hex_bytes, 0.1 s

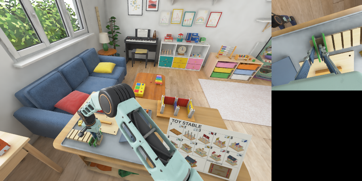R -278 757 393, 0 100 -1, -98 0 20, 20. Base. Camera 811, 0 63 77, 100 0 0

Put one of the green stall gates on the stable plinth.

8008008007FF80080EDAE800800800
